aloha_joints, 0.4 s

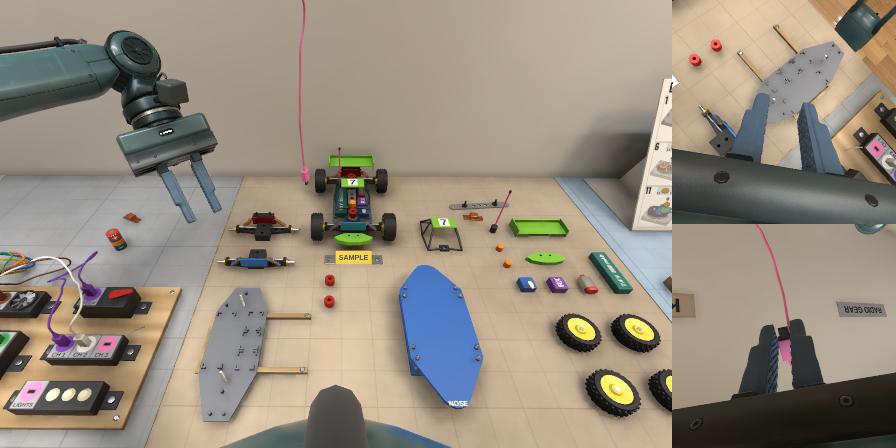R joints 135 15 -85 62 107 -76 20, 531 10 1388, 61 46 -65, -60 80 0, 12. L joints 101 38 -106 70 139 -99 69, 465 189 993, -51 -39 -76, -61 79 0, 26. Torso joints 361. Base. Head 0 43. Camera 112 0 1294, 73 0 -68, 0 -100 0
[1.759, 0.660, -1.854, 1.219, 2.420, -1.734, 1.200, 0.24, 2.350, 0.260, -1.478, 1.082, 1.870, -1.322, 0.340, 0.11, 0.361, 0.000, 0.000, 0.000, 0.000, 0.752]

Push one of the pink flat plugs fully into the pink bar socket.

[1.759, 0.662, -1.854, 1.219, 2.420, -1.735, 1.199, 0.24, 2.351, 0.258, -1.478, 1.080, 1.870, -1.322, 0.341, 0.00, 0.361, 0.000, 0.001, 0.000, 0.000, 0.752]
